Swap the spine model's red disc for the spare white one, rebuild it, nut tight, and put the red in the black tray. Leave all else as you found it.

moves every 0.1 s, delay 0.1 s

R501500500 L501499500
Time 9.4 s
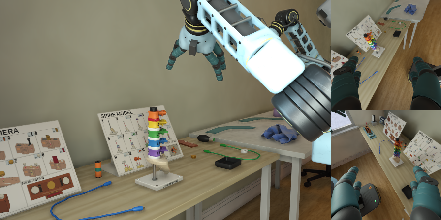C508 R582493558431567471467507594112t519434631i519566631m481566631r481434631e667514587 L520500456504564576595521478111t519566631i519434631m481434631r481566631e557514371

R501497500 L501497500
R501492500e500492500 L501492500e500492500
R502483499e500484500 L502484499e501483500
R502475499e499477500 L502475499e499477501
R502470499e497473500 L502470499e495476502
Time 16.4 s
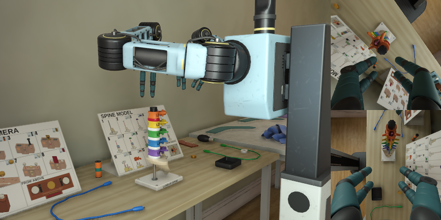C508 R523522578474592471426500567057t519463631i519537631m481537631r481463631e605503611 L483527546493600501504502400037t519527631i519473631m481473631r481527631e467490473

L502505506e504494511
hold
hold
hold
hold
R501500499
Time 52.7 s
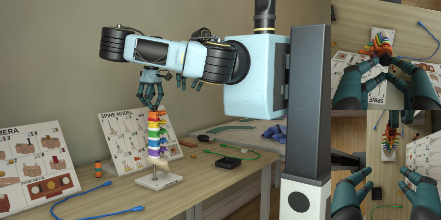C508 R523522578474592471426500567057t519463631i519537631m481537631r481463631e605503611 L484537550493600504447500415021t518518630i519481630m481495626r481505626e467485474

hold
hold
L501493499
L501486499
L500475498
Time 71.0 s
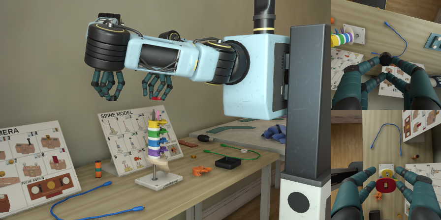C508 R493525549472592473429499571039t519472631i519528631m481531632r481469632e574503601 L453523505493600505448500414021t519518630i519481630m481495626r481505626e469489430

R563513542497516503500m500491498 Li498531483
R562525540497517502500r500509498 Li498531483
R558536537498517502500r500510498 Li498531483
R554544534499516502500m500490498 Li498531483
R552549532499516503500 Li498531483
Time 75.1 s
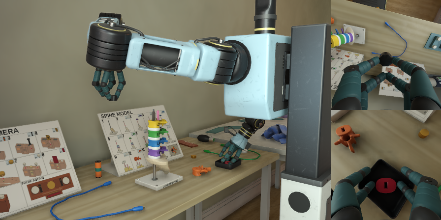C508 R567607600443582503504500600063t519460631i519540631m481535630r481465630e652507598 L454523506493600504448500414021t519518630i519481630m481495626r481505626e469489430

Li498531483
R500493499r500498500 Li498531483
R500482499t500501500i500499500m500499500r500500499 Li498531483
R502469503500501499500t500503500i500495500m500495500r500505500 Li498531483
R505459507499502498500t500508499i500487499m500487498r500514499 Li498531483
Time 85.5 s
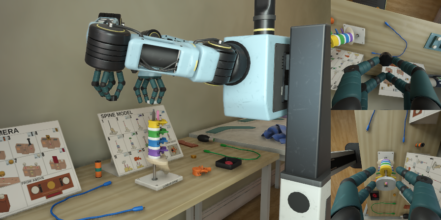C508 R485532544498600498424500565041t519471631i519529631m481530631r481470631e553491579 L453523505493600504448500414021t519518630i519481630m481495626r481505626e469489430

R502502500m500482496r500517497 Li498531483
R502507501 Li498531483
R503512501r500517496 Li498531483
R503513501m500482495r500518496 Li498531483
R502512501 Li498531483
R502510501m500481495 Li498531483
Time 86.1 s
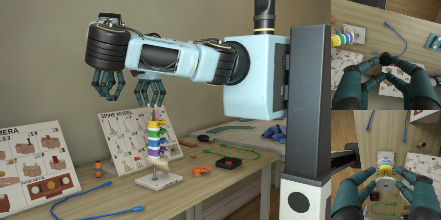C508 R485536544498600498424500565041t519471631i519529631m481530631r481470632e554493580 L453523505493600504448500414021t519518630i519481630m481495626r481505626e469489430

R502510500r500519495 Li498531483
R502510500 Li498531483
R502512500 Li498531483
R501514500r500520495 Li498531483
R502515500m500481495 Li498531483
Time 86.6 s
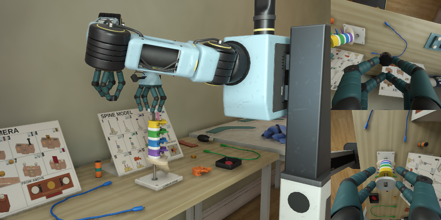C508 R485541544498600498424500565041t519471631i519529631m481530631r481470632e554495581 L453523505493600504448500414021t519518630i519481630m481495626r481505626e469489430

R502516500r500520494 Li498531483
R502515501t500490500i500510500m500491497r500510497 Li498531483
R501512500500500500500t500488500i500512500m500495498r500506497 Li498531483
R502508500t500490500m500497498r500504498 Li498531483
R502504500m500498499r500502499 Li498531483
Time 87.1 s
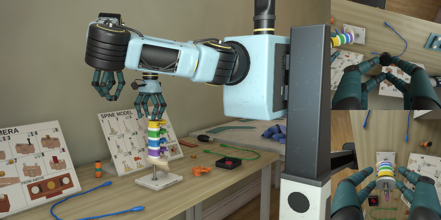C508 R485547544498600498424500565056t519464631i519536631m481531631r481469631e554498581 L453523505493600504448500414021t519518630i519481630m481495626r481505626e469489430

Rm500500499r500500499 Li498531483
Rm500501500r500498500 Li498531483
Rm500503500r500497500 Li498532483
Rm500504501r500496501 Li498532483
Rm500507501r500493501 Li498531483
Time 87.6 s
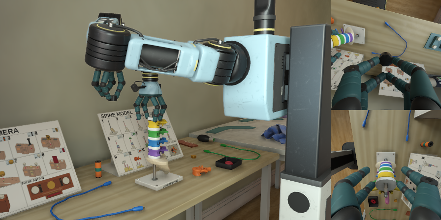C508 R485548544498600498424500565065t519459631i519540631m481533630r481467630e554498581 L453523505493600504448500414021t519518630i519481630m481495626r481505626e469489430

Rm500507501r500493501 Li498531483
Li498531483
Li498531483
R501496500 Li498531483
R502487500 Li498531483
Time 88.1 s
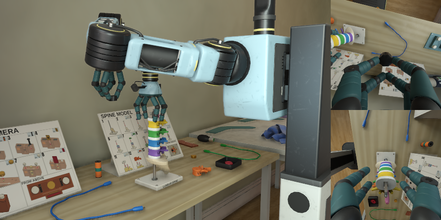C508 R485548544498600498424500565065t519459631i519541631m481540631r481460631e554498581 L453523505493600504448500414021t519518630i519481630m481495626r481505626e469489430

R502475500t500502500i500497500m500497500r500503500 Li498531483
R502464500t500513499i500481498m500481498r500519498 Li498531483
R502457501t500504500i500494500m500494500r500506500 Li498531483
R506455503t500499500i500502500m500502500r500498500 Li498531483
R515460508499502501500 Li498531483
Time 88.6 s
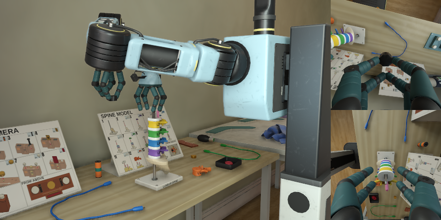C508 R485535544498600498424500565049t519466631i519531631m481531631r481469631e554491580 L453523505493600504448500414021t519518630i519481630m481495626r481505626e469489430

R532474520497506503500t500498500 Li498531483
R548491531494509505500 Li498531483
R559506538493511506500 Li498531483
R562518539493512507500 Li498531483
R559530536494513506500 Li498531483
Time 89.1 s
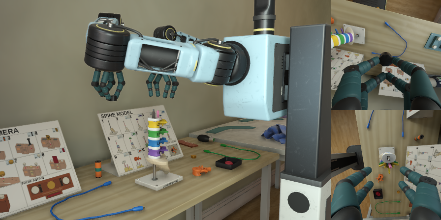C508 R501528555490599492432499573058t519463631i519537631m481537631r481463631e573494600 L454523506493600504448500414021t519518630i519481630m481495626r481505626e469489430

R552543530494513505500 Li498531483
R543555523495512505500 Li498531483
R534564518496511505500 Li498531483
R526569513496510505500 Li498531483
R521571510496509505500 Li498531483
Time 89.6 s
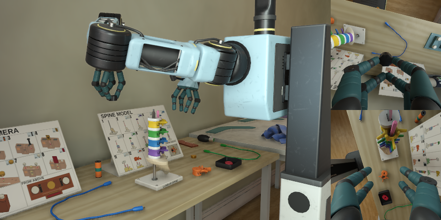C508 R520549566479597488446499584058t519463631i519537631m481537631r481463631e600508610 L454523505493600505448500414021t519518630i519481630m481495626r481505626e469489430

R519571508496509506500 Li498531483
R517569507497509506500 Li498531483
R515565506497508506500 Li498531483
R513560504498507504500 Li498531483
R510554503499505503500 Li498531483
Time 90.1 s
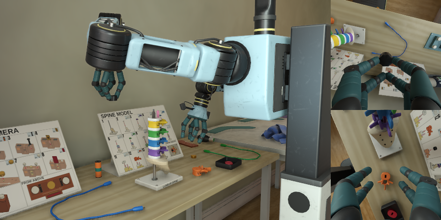C508 R527579570469594486458500591058t519463631i519537631m481537631r481463631e613519609 L454523505493600504448500414021t519518630i519481630m481495626r481505626e469489430

R507546502500504501500 Li498531483
R504537501 Li498531483
R503527500501501499500 Li498531483
R501515500 Li498531483
Li498531483
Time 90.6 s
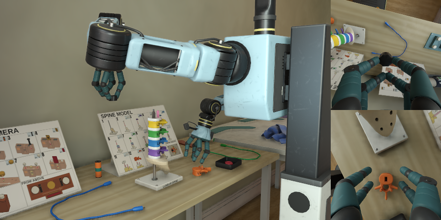C508 R529597571468594487462500592058t519463631i519537631m481537631r481463631e614525607 L454523506493600504448500414021t519518630i519481630m481495626r481505626e469489430

Li498531483
R501500500 Li498531483
Li498531483
Li498531483
R501505500 Li498531483
R501511500 Li498531483
R501517499 Li498531483
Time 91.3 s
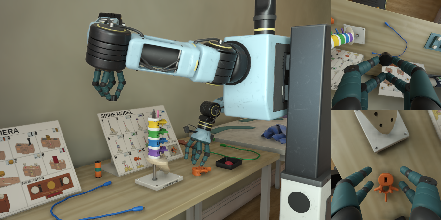C508 R529598571469594487462500592058t519463631i519537631m481537631r481463631e614525606 L454523505493600504448500414021t519518630i519481630m481495626r481505626e469489430

R501520499 Li498531483
R501518499 Li498531483
R501514500t500504500i500496500m500496500r500504500 Li498531483
R501509500t500512500i500488500m500488500r500512500 Li498531483
R501505500t500512500i500488500m500488500r500512500 Li498531483
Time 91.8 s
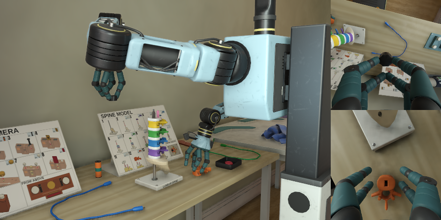C508 R529606571469594487462500592057t519464631i519537631m481537631r481464631e613528605 L454523505493600504448500414021t519518630i519481630m481495626r481505626e469489430

Rt500502500i500496500m500496500r500504500 Li498531483
Rt500510497i500483495m500482495r500518495 Li498531483
Rt500521492i500468486m500466486r500534486 Li498531483
Rt500530486i500457475m500454474r500546474 Li498531483
Rt500519491i500472484m500457477r500543477 Li498531483
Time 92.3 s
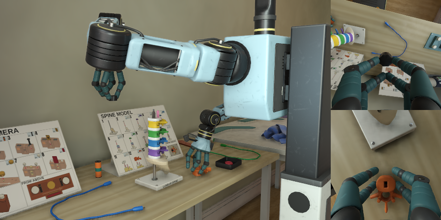C508 R529607571469594487462500592002t519488626i519506624m481527631r481474631e612529605 L454523505493600504448500414021t519518630i519481630m481495626r481505626e469489430

R501500499t500485507i500522510m500496501r500503501 Li498531483
Rt500484507i500524510m500496500r500504500 Li498531483
Ri500521508m500495500r500505500 Li498531483
Rm500493500r500507500 Li498531483
R501500500t500499500m500492499 Li498531483
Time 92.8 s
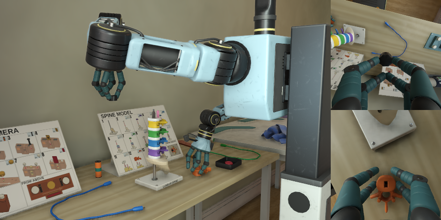C508 R529607570468594487462500592029t519476631i519522630m481528632r481473632e612529605 L454523505493600504448500414021t519518630i519481630m481495626r481505626e469489430

R501496500t500501500m500490499r500508499 Li498531483
R501490500r500509498 Li498531483
R500479500500500501500m500489498 Li498531483
R501469500m500488497r500510497 Li498531483
R500458499499499501500m500487497r500511497 Li498531483
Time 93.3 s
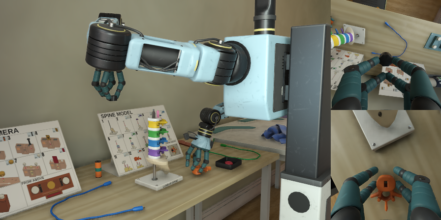C508 R529603571468594487462500592030t519477631i519523631m481528632r481473632e614527606 L453523506493600504448500414021t519518630i519481630m481495626r481505626e469489430

R498450498499498501500r500512497e502478508 Li498531483
R494442497499496500500m500486496r500513497 Li498531483
R490436495500494500500r500514497 Li498531483
R487431494500493500500m500485496r500514496 Li498531483
R486428493500492500500r500515496 Li498531483
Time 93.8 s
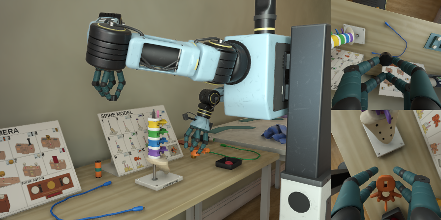C508 R526579570468594485457500590030t519477631i519524631m481527632r481472632e613517609 L454523506493600504448500414021t519518630i519481630m481495626r481505626e469489430

R485427493500491500500m500484495r500516496 Li498531483
R485427492500490499500m500483495r500517495 Li498531483
R483428491500490499500 Li498532483
R480428489500490499500m500482495r500518495 Li498532483
R474432485501490499500m500482494r500519494 Li498531483
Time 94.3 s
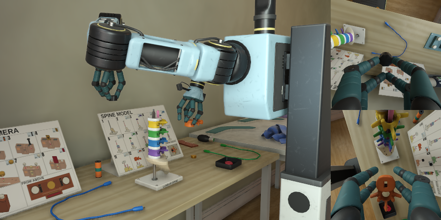C508 R519548567471594481446500584030t519477631i519524631m481527632r481473632e601507611 L454523506493600504448500414021t519518630i519481630m481495626r481505626e469489430

R468437481501489499500m500481494 Lt500481492i498531483
R460450474501488499500r500520494e442473483 Li498531483
R451465468500488500500m500480494r500521494e439477474 Lt500480492i498532483
R447483464500488501500m500479493r500521493 Li498532483
R448499463499489501500r500522493 Li498532483
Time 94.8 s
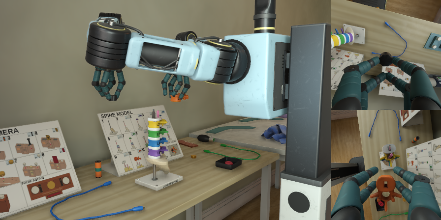C508 R505527558476595478433500575030t519477631i519524631m481527632r481473632e582497605 L454523506493600504448500414021t519518630i519481630m481495626r481505626e469488430

R458506469499491502500m500478493r500523493 Li498532483
R469508477499493502500 Li498532483
R483506487m500477492r500524492 Li498532483
Rm500476492 Li498531483
Rr500525491 Lt500481492i498531483
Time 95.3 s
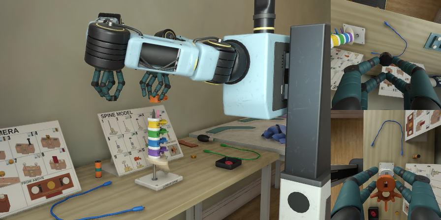C508 R487527546479594474424501565030t519477631i519524631m481527632r481473632e565496594 L453523505493600504448500414021t519518630i519481630m481495626r481505626e469488430

R501500500m500475491r500526491 Li498531483
Lt500480492i498532483
Rm500474491r500527491 Li498532483
R501502500m500474490r500527490 Li498532483
R501507500m500473490r500528490 Li498532483
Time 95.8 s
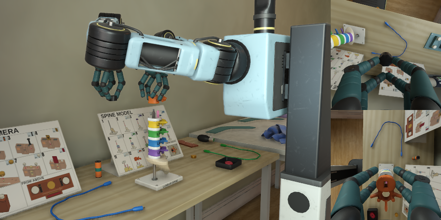C508 R486528545478594474424500565030t519477631i519524631m481527632r481473632e565496594 L453523505493600504448500414021t519518630i519481630m481495626r481505626e469488430

R500512499r500529490 Li498532483
R500513499m500472489r500529489 Li498531483
R501512499r500530489 Li498531483
R501510500m500471489 Li498531483
R502510500r500531488 Li498531483
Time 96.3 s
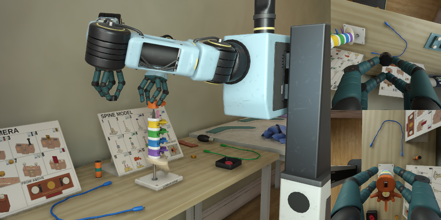C508 R486533545478594474424500565030t519477631i519524631m481526632r481473632e565499594 L453523505493600504448500414021t519518630i519481630m481495626r481505626e469488430

R502511500m500470488 Li498531483
R502513500r500532488 Li498531483
R502514500m500469488r500532487 Li498531483
R502514500t500490500i500510500m500478491r500523491 Li498531483
R502512500t500484500i500515500m500485493r500517493 Li498531483
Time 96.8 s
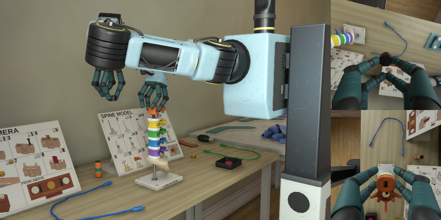C508 R486539545478594474424500565035t519475631i519525631m481527631r481473631e565502594 L453523505493600504448500414021t519518630i519481630m481495626r481505626e469488430

R501509500m500487494r500514494 Li498531483
Ri500508500m500489495r500512495 Li498531483
Rt500498500m500491497r500510496 Li498531483
Rm500493498r500508497 Li498531483
Rm500495499r500506499 Li498531483
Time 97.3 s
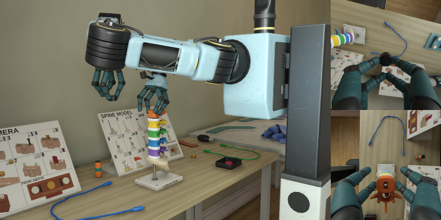C508 R486542545478594474424500565061t519461631i519538631m481528629r481473629e565503594 L453523505493600504448500414021t519518630i519481630m481495626r481505626e469488430

Rm500497500r500504500 Li498531483
Rm500499500r500502500 Li498531483
Rm500501501r500501500 Li498531483
Rm500503501r500499500 Li498531483
Rm500504501r500497501 Li498531483
R502496500m500507501r500495501 Li498531483
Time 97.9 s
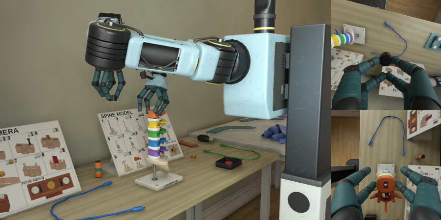C508 R486542545478594474424500565061t519461631i519538631m481530630r481471630e565503594 L453523505493600504448500414021t519518630i519481630m481495626r481505626e469488430

R502487500m500507501r500493501 Li498531483
R502476500m500506500r500493500 Li498531483
R502465501r500494500 Li498531483
R507461505 L504500503i498531483
R519462515 L509501510i498531483
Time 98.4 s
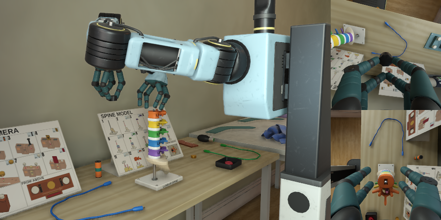C508 R486533545478594474424500565061t519461631i519538631m481538631r481463631e565498594 L453523505493600504448500414021t519518630i519481630m481495626r481505626e469488430

R532470527 L516503521i498531483
R544481538 L525506534i498531483
R552490544 L532509545i498531483
R556495547 L537511552i498531483
R556497547 L540511555i498531483
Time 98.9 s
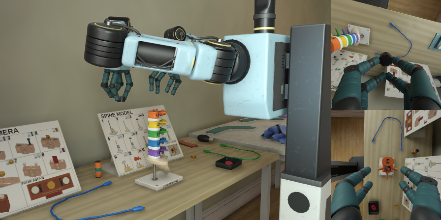C508 R501523559477594474424499565061t519461631i519538631m481538631r481461631e582497605 L462526518493600504448500414021t519518630i519481630m481495626r481505626e466487443

R553497544 L541512556i498531483
R547498539 L540511556i498531483
R537498530 L538511553i498531483
R526499520 L534510546i498531483
R514500510 L526508536i498531483
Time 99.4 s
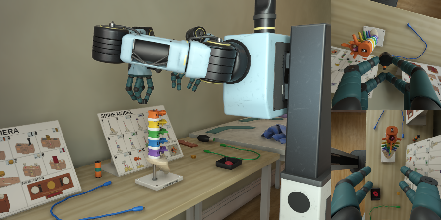C508 R521522576477594474424499565061t519461631i519538631m481538631r481461631e603499611 L479531542493600503448499414021t519518630i519481630m481495626r481505626e466486468

L517505524i498531483e507497526
L509502512i498531483
Li498531483
Li498531483
Li498531483
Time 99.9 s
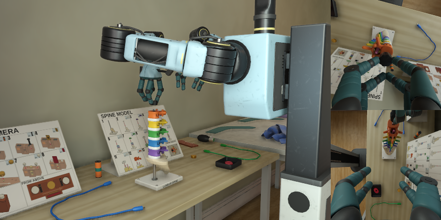C508 R523522578478594474424500565061t519461631i519538631m481538631r481461631e604499611 L485533550493600504448500414021t519518630i519481630m481495626r481505626e468485475

Li498531483
Li498531483
Li498531483
L500500498i498531483
L499500497i498531483
Li498531483
Li498531483
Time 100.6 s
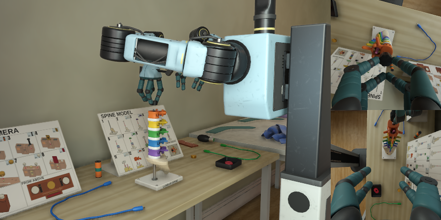C508 R523522577478594474424500565061t519461631i519538631m481538631r481461631e604499611 L484533550493600504448500414021t519518630i519481630m481495626r481505626e468485474

Li498531483
Li498531483
Li498531483
Li498531483
L501502499i498531483
L501506499i498531483
L501508499i498531483
L500508499i498531483
L500507499i498531483
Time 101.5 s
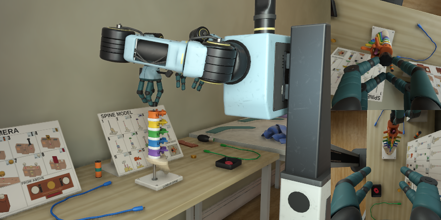C508 R523522577478594474424500565061t519461631i519538631m481538631r481461631e604499611 L484534550493600504448500414021t519518630i519481630m481495626r481505626e467485474

L501506499i498531483
L501505499i498531483
L501505499i498531483
Li498531483
Li498531483
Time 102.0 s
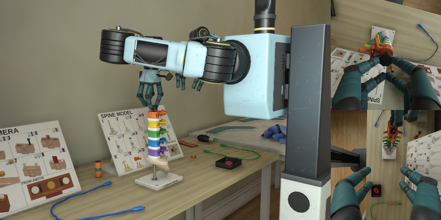C508 R523522577478594474424500565061t519461631i519538631m481538631r481461631e604499611 L484537550493600504448500414021t519518630i519481630m481495626r481505626e467487474

Li498531483
Li498531483
Li498531483
Li498531483
L501500500500509500500t500482493i498529485m500512493r500488493
L504500502500530500500t500483494i498527487m500511494r500489494
L506500504500551500500t500484495i498526488m500510495r500491495
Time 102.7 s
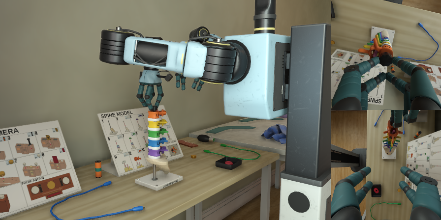C508 R523522577478594474424500565061t519461631i519538631m481538631r481461631e604499611 L485538550493600505438500421021t519518630i519481630m481494626r481505626e467487474

L509500504501564500500t500485495i498525489m500509496
L510501503501569500500i498524489m500508496r500492496
L511501500501570500500t500485495i498524489
L511500498500570500500i498523489m500508496r500493496
L511500496500570500500t500486495i498523490
